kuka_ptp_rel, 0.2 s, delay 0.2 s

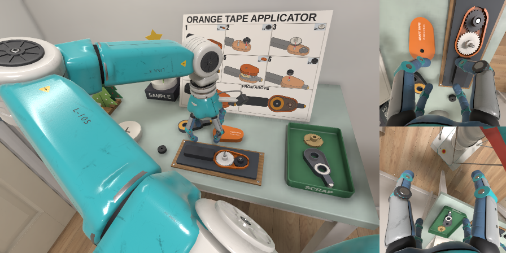R joints 108 21 -69 107 106 -90 19, 286 43 152, 0 0 -100, 0 100 0, 126, tips 0 -73 123, 72 0 123, 0 72 123, -72 0 123. L joints 39 107 -43 117 -78 76 -85, 348 486 61, 0 0 -100, -35 -94 0, 64, tips 0 39 123, 38 0 123, 0 -38 123, -38 0 123. Torso joints 353. Camera 17 249 465, 55 49 -68, 57 -81 -12

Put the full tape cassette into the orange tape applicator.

R: PTP_REL {A1 0.00, A2 0.04, A3 0.02, A4 0.09, A5 0.00, A6 0.01, A7 0.05}
L: PTP_REL {A1 -0.06, A2 -2.07, A3 -0.36, A4 -8.26, A5 -0.09, A6 1.00, A7 -0.98}
L: GRIP(67.5)
